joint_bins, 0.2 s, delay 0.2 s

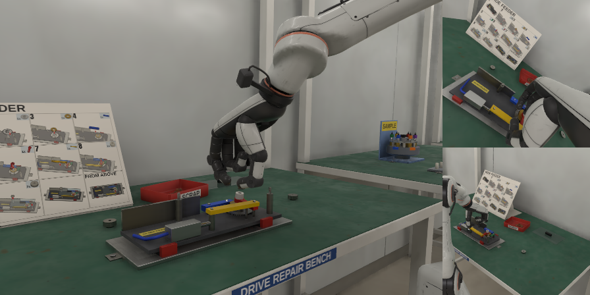R joints -65 3 114 -52 49 58, 362 469 97, -1 2 -100, 94 34 0, 12, tips 25 43 154, 25 90 156, 9 62 105, -14 57 94, -31 56 85. Torso joints 367. Camera -282 726 259, 94 -33 -12, -33 -94 0

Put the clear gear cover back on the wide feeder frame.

128 128 127 128 129 127 22 128 128 128 128 128 128 128 128 128 128 128 128 128 128 128 128
